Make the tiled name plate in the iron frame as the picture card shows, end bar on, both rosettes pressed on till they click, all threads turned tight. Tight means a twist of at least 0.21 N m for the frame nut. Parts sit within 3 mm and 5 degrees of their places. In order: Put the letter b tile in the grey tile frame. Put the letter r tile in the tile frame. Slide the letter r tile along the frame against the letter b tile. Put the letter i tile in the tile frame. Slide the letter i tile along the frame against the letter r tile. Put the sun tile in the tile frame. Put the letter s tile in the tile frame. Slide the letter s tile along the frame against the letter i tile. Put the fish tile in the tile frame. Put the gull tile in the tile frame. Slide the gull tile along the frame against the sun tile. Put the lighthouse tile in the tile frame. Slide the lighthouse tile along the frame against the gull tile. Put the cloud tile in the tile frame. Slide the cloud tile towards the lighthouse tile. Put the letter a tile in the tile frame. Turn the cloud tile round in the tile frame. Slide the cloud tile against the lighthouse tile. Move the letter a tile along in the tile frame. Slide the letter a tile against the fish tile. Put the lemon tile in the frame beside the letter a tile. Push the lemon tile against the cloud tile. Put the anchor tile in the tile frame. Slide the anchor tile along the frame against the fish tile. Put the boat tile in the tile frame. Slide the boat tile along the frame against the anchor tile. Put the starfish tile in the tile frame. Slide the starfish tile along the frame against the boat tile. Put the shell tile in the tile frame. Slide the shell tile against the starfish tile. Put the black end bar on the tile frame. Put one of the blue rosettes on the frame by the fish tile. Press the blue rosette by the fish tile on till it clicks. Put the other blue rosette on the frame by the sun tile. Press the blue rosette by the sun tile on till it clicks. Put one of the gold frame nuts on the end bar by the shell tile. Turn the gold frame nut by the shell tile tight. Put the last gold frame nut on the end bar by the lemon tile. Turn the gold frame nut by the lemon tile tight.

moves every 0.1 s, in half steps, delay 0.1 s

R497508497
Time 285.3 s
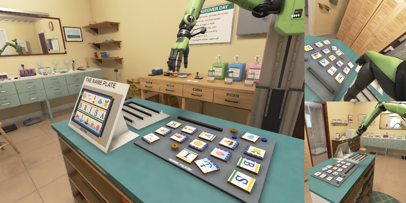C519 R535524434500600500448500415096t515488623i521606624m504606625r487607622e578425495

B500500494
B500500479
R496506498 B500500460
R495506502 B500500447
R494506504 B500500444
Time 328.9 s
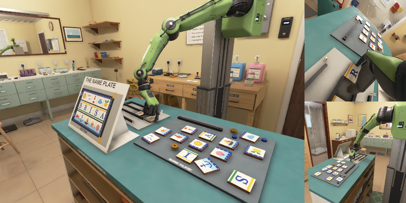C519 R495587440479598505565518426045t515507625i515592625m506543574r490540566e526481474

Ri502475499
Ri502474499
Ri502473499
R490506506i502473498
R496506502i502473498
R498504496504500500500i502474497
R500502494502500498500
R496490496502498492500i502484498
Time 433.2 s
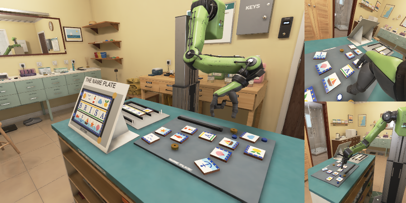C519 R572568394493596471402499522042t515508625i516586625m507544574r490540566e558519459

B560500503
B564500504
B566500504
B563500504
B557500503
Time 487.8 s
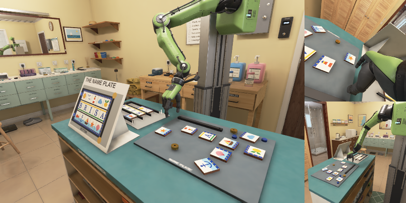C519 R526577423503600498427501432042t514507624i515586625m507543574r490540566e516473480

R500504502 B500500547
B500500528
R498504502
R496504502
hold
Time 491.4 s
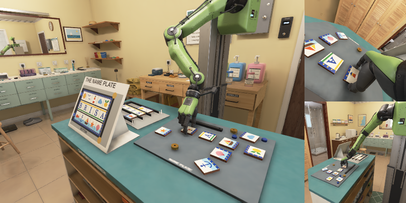C519 R539588404502600498437500423033t515514624i515580625m507543571r490540563e530490472

Rm500500497r500500497
Rm500500497r500501497
R502500504
R500488502m500500497r500501498
R500474500498500502500
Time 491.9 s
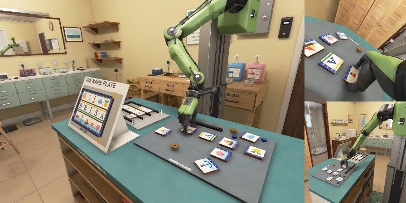C519 R539587404502600498436500423033t515514624i515579625m507543566r490541558e530490472

R502466500498498502500m500501498r500501498
R506472492498488500500
R510484476500474496500
R509494460502460496500m500501499r500501499
R507496450502446498500
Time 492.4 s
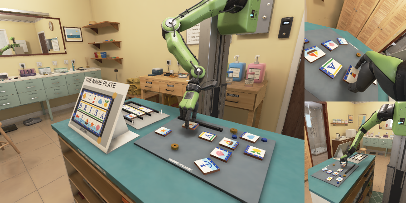C519 R540580401503600496444499417033t515514624i515579625m507544564r490542556e526480467

R501498452502438498500
R491500460502436500500
R480502476502438500500
R474504490500440502500
R466506507500442502500
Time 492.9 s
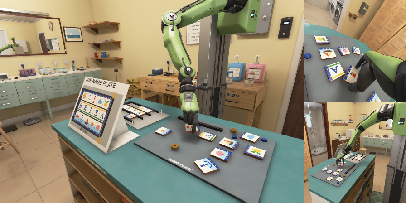C519 R539579392505600500493501400033t515514624i515579625m507545563r490543555e525475460

R460506525500442500500
R451508543500446500500
R445510563500448500500
R439510587502454498500
R438510607502458494500
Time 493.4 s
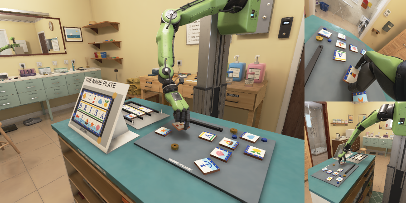C519 R528579400503600502542501409033t515514624i515579625m507545563r490543555e524473461

R440508619502464492500
R444504627502470492500
R448500627502476492500
R454494623502480492500
R464492603502484494500
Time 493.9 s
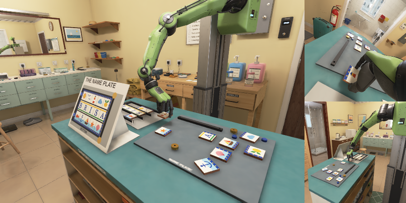C519 R513578431507600505567499426033t515514624i515579625m507545563r490543555e522475473

R473494572502490496500
R485500538
R492504512502498500500
hold
hold
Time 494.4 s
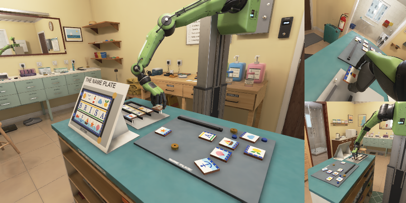C519 R508576448510599506573497432033t515514624i515579625m507545563r490543555e522474479

hold
hold
hold
R498528502498508504500
R498548504496514508500
R500552504494514510500
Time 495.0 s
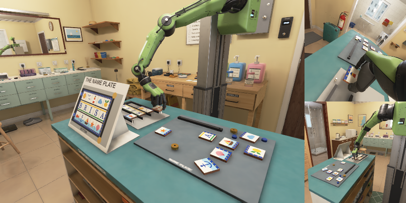C519 R508578448508600505571498429033t515514624i515579625m507545563r490543555e522475480

R498544502494508510500
R498540500494504510500
R498536500494502510500
R498528498494500506500
R498520498496500504500
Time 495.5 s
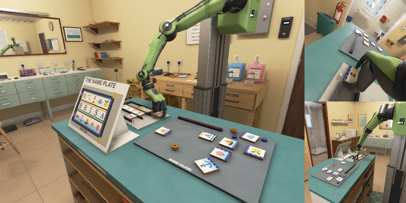C519 R508587449500600500567500425033t515514624i515579625m507545563r490543555e524481484

hold
R496510498
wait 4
Rt500507500i501493500
Rt500502500i500498500
Rt500499500i500501500
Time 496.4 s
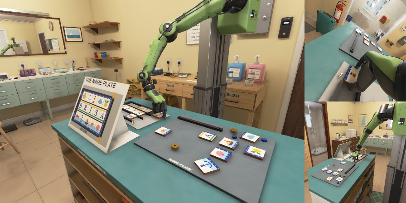C519 R508588449499600499567500425034t515514624i515579625m507545563r490543555e525482485

Rt500498500i500502500
Rt500497500i500503500
Rt500496500i500504500
Rt500496500i500504500m500499505r500498505
Rm500500506r500499505
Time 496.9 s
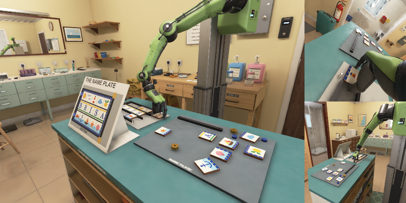C519 R508588449499600499567500425040t515510624i515584625m507545563r490543555e525482485

Rm500500506r500499505
Rm500500506r500499506
hold
R498506498506500506500m500499504r500499504
R498502496514500510500
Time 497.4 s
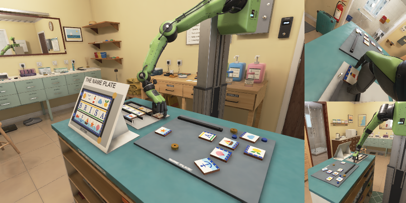C519 R508588449498600499566500425042t515507624i515585625m507544573r490540565e525482485

R498500498516502510500
R494502502514504510500
R488504508510504508500
R484506514506504504500
R484508516
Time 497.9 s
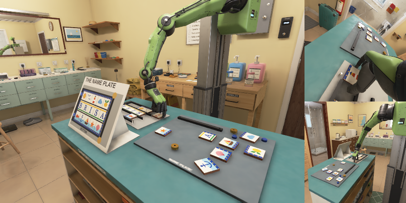C519 R506587450490599511564514425042t515507624i515586625m507544574r490540566e521475482

R484508514
hold
hold
hold
hold
R486510510500498502500
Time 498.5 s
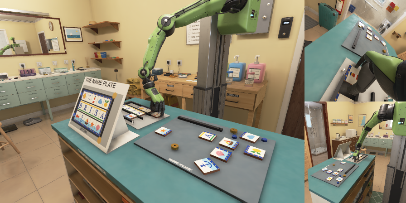C519 R505586453490599511563515424042t515507624i515586625m507544574r490540566e522475483

R476510522498498504500
R463508539498496506500
R455508549496496506500
R449506555496498508500
R451506553498498510500
